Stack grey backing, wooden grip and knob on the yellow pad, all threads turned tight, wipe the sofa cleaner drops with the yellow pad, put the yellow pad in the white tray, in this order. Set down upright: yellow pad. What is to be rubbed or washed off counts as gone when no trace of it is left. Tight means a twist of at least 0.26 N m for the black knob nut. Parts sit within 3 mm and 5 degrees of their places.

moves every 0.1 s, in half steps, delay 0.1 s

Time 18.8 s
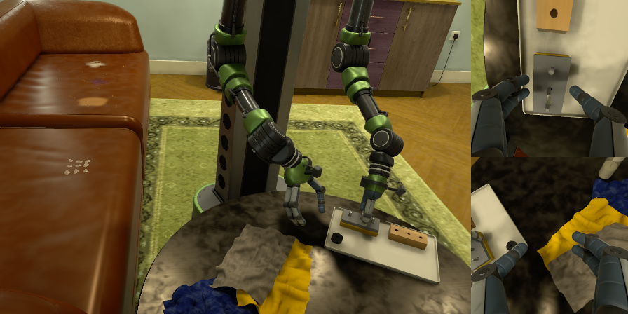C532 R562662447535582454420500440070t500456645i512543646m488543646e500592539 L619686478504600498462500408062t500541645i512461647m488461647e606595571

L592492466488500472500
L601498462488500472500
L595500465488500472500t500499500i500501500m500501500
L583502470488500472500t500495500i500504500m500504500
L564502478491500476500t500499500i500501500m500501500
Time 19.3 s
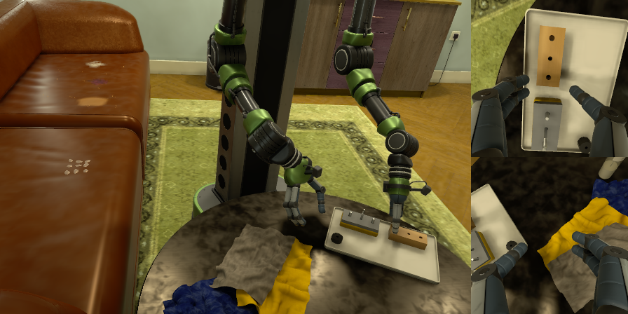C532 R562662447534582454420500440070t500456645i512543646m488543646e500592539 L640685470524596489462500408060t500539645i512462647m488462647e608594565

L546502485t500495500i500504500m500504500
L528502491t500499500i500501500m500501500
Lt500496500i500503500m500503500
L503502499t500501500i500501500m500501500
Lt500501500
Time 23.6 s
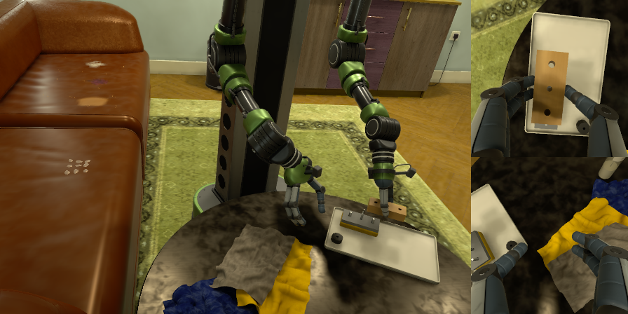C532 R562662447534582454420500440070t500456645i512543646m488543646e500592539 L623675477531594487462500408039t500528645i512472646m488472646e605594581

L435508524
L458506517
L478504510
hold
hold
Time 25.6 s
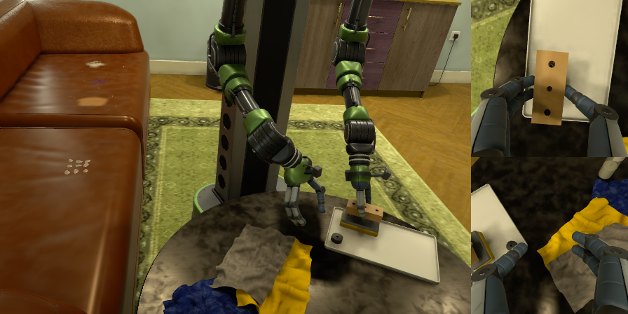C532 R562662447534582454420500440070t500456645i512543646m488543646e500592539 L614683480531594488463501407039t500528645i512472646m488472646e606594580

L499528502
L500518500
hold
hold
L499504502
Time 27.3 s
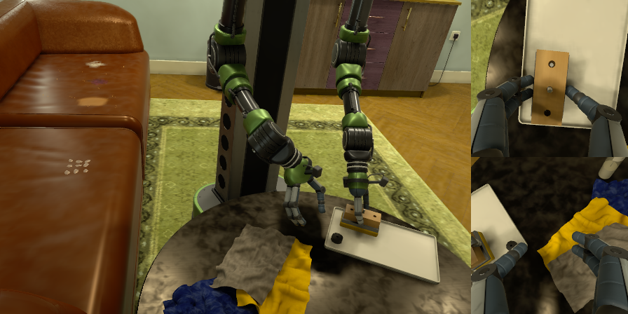C532 R562662447535582454420500440070t500456645i512543646m488543646e500592539 L614688480531594488463501407048t500533645i512468646m488468646e606594579

R509512519498494496500 L498478499
R521522543493486491500 L490462494502502501500t500501501
R530532559491478488500 L482454487502506501500
R540540577489470484500 L480462483505518503500
R547546586488466481500 L481476484509530505500
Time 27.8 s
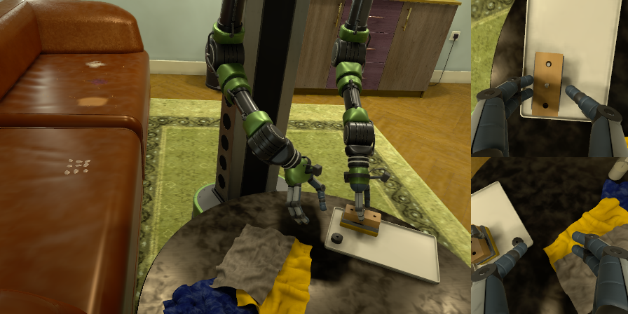C532 R566666455543578454426501432070t500456645i512543646m488543646e498591542 L612680479530595488460501408049t500534646i512467646m488467646e607594580

R549548590487466478500 L481486484509538508500
R549548590487466478500 L480490483510540511500
R545544585484466479500 L479494481510540511500
R545542578484464479500 L477496477509540508500
R539540567486464480500 L474500478509540508500
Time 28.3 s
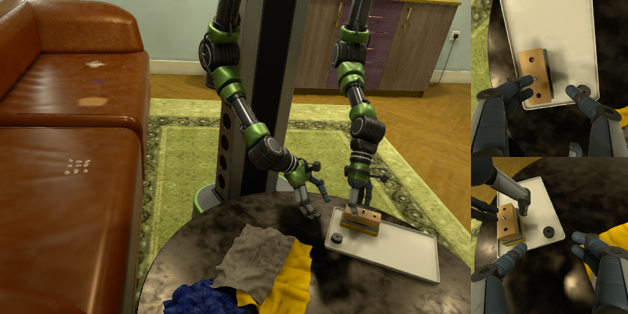C532 R578676475566565461447502415070t500456645i512543646m488543646e494591539 L607677475521597488435505424050t500534646i512467646m488467646e606594575

R539538560488466481500 L472500477509540508500
R539536556491474483500 L473500475511540509500
R543536553494484487500 L473500475511540509500
R538532539496492491500 L475500476511540509500
R530526524 L474502478510540511500
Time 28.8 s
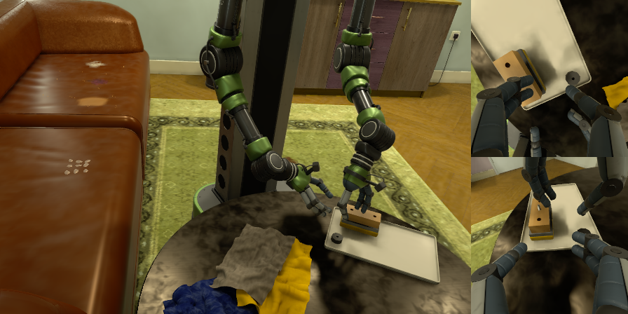C532 R588684488580552471466500406070t500456645i512543646m488543646e498593530 L600677469512599491415505448050t500534646i512467646m488467646e606594564

R517514510498498496500 L476504479510540511500
L476506481511540509500
L480508483509540508500
L481510484509540508500t500496500i500504500m500504500
L480520483508532507500t500495500m500505500
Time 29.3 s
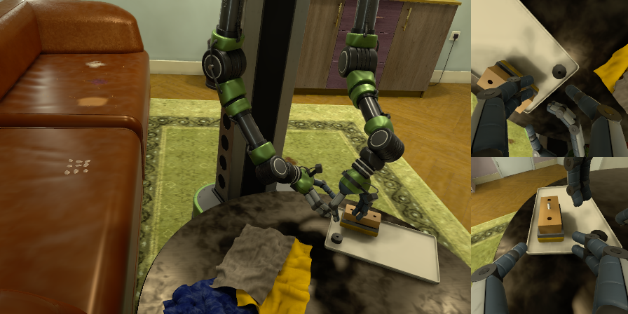C532 R591686490582550471467500406070t500456645i512543646m488543646e499594528 L595678465503600497402502478049t500534646i512467646m488467646e607592550

L478530482507522504500t500495500i500505500
L483536485t500497499i500502500m500502500
L489534491502504501500t500491498i500507499m500506499
L497524498t500497499i500502500m500502500
Lt500493498i500505499m500506499
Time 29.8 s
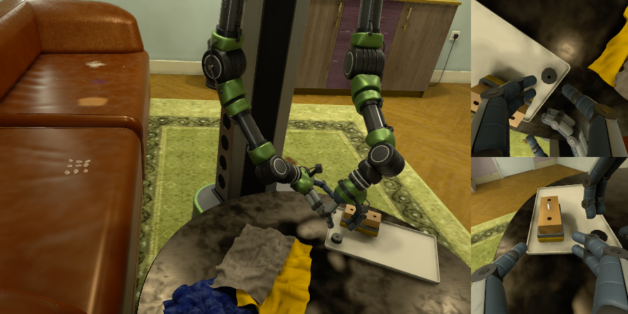C532 R591686490582550471467500406070t500456645i512543646m488543646e499594528 L591684462500600500400500491034t500525645i512474646m488474646e607589539

Lt500504501i500498501m500499501
L500502500
hold
Lt500502501i500499500
Lm500499500
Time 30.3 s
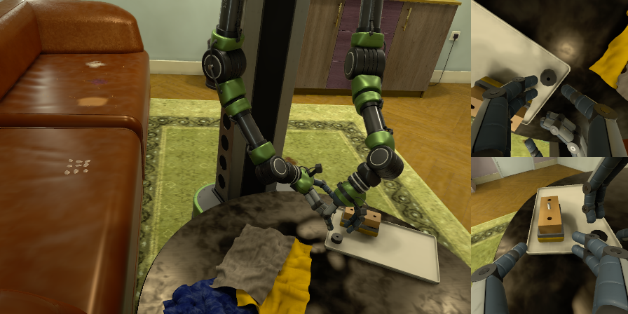C532 R591686490582550471467500406070t500456645i512543646m488543646e499594528 L591685462500600500400500491038t500528646i512473647m488473647e607589539

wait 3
L502510501
L502522501
L502538501
L500548500
L500546500
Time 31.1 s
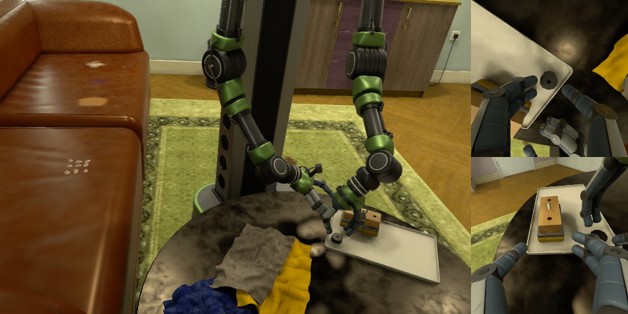C532 R591686490582550471467500406070t500456645i512543646m488543646e499594528 L591690462500600501400500491038t500528646i512473647m488473647e607588535

L500536500
hold
hold
L501510503498500499500t500495500i500505500m500506500
hold
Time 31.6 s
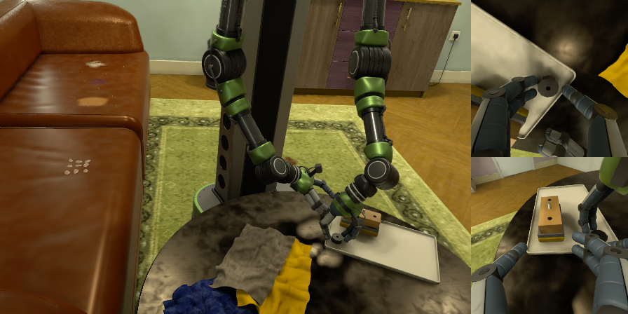C532 R591686490582550471467500406070t500456645i512543646m488543646e499594528 L591694462499600500400499491036t500527645i512474647m488474647e607586531

Li500505500
Lt500496500i500505500m500506500
Lt500496500i500505500m500506500
Lt500501500i500505500m500506500
Lt500498499i500501499m500502499
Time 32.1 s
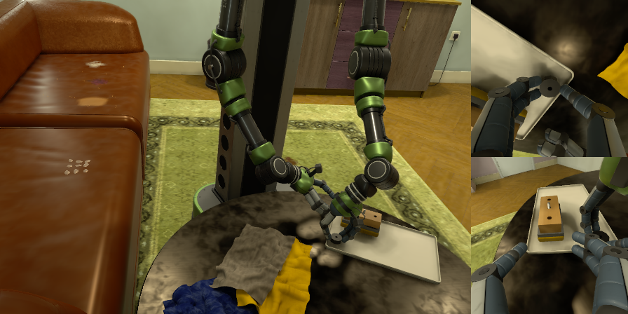C532 R591686490582550471467500406070t500456645i512543646m488543646e499594528 L591694461499600499400499491027t500525645i512481647m488482647e607586531

L502510504t500492498i500504498m500505498
Lt500487496i500507497m500508496
Lt500486496i500508497
Lm500509497
Lt500488497
Li500508498
hold
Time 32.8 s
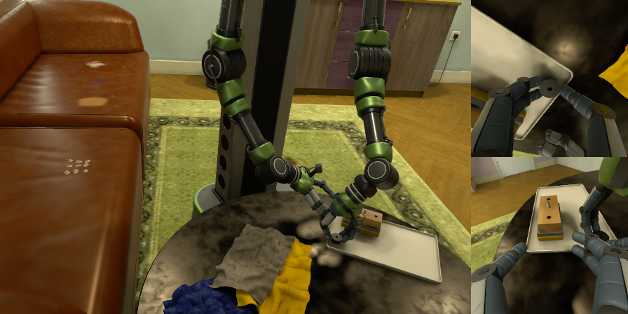C532 R591686490582550471467500406070t500456645i512543646m488543646e499594528 L591694461499600499400499491025t500523644i512481646m488482646e607586531

hold
L502496504501494498500
L502484504501488498500
L501460503501474498500
L499438502500464500500
L503430506500458500500
R502504501 L509434508500456500500
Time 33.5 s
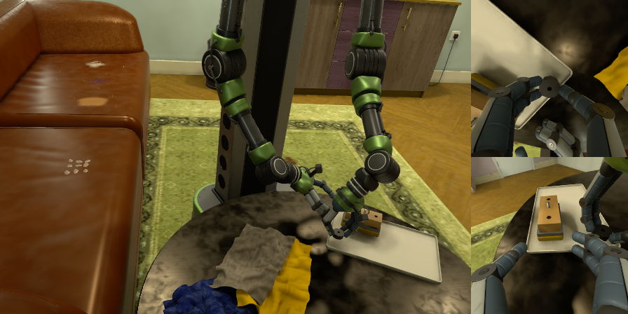C532 R591686490582550471467500406070t500456645i512543646m488543646e499594528 L592686462500600500403500474024t500523644i512481646m488482647e607591544

R509506496500498500500 L518444513500454500500
R521510492 L527456521498454499500
R533516487500498500500 L538468530498454499500
R544524484500498500500 L548480537500456500500
R550528483 L558492544500454500500
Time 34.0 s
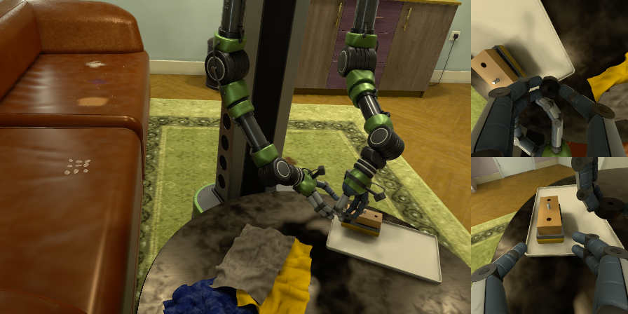C532 R595688488582550472468500405070t500456645i512543646m488543646e505594522 L597675466500600500419500442024t500523644i512481646m488482647e607594560

R551528481 L564504549500454500500
R541524485 L567510551500456500500
R532520489t500505500i500496500m500496500 L566510550500458500500
Rt500512500i500489500m500489500 L553508540499466497500t500489497i500510496
R508508498t500508500i500493500m500493500 L537506529499474497500
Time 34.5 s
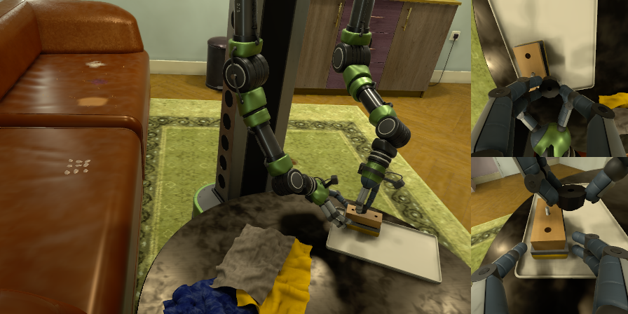C532 R605692484582550472468500405066t500458645i512541646m488541646e517594512 L612675477499600500443499418024t500523644i512481646m488482647e605595573

Rt500502500i500498500m500498500 L519504516499472497500
Rt500502500i500498500m500498500 L508502507500466500500
Rt500515497i500489498m500488498 L501502503500472500500
R500504500t500528492i500479496m500479496
Rt500532489i500477494m500474494
